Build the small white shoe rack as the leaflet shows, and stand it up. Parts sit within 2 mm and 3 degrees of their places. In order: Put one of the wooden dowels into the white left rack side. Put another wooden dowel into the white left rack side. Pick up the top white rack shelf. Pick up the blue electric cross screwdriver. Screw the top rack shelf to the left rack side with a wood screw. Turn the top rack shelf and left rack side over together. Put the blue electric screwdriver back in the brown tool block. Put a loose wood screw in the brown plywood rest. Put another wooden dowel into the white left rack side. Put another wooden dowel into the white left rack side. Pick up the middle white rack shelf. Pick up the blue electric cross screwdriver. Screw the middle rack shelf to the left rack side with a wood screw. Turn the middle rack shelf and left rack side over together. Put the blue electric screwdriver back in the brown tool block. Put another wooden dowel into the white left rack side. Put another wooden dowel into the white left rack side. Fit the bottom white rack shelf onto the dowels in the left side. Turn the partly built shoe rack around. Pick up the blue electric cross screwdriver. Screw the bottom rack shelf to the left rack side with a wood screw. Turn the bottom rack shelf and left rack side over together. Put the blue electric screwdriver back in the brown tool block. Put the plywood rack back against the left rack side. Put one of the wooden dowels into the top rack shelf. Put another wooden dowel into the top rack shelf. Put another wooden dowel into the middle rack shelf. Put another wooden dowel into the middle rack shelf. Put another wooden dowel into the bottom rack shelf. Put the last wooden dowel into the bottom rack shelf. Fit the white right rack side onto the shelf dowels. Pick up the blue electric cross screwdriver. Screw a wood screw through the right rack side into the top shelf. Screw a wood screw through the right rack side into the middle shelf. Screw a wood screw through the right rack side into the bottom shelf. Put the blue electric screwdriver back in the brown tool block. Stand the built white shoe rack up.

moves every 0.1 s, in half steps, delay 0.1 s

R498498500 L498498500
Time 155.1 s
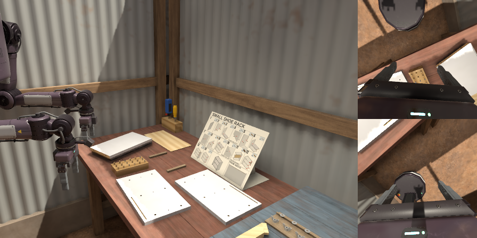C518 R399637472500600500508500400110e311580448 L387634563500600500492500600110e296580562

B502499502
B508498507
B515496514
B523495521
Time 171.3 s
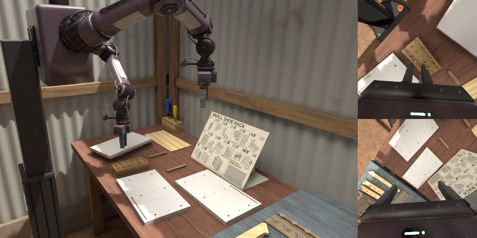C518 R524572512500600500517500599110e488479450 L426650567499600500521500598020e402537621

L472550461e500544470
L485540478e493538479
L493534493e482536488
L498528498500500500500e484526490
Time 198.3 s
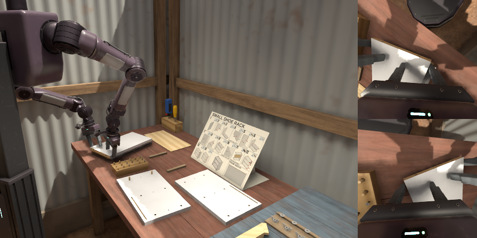C518 R401669602482596523439471574066e449544553 L375669622526596487414529542065e299574589

R481498511e487504510 L514498486
R476498513503500504500e487506510 L520496481497502496500
R472498518 L523496479
L523496479
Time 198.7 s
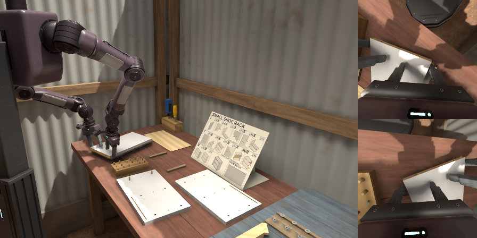C518 R401669602484597520438474574068e447544555 L375669622524596488414526543067e300574589

hold
hold
R472476518 L523478479
R474456518 L524460481
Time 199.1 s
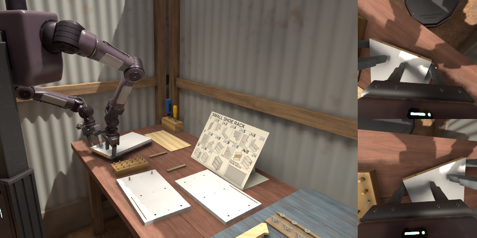C518 R401669602485597519437475574068e448543555 L376668621523597489414526544067e299574589

R475434522 L524438483
R472422520 L522426481
R470410516 L519414479
R467402513e527452492 L517408475e496498503
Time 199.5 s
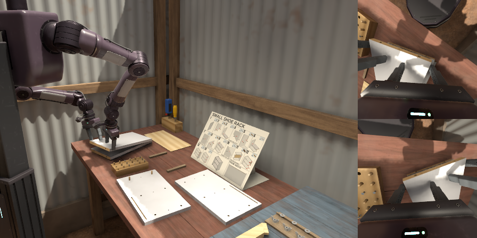C518 R401657602485597520437475574068e452537553 L376657622523597489414525544067e296575588

R465400511 L514404472
R463400507 L512406470
R460402503 L512404468e489478538
R460402503 L511404466e463442584
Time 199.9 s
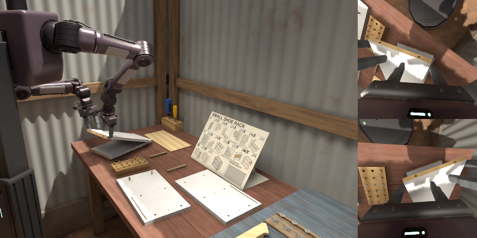C518 R399638600485597520437475574069e458526550 L374637620523597489414525544067e294574589

R460400503 L507408463e454424593
R460400503510504513506 L503408461490498489508e460424578
R464400505512502512500 L507406463488498488500e468430563
R469400510514502512500 L512404468488500486500e479430553
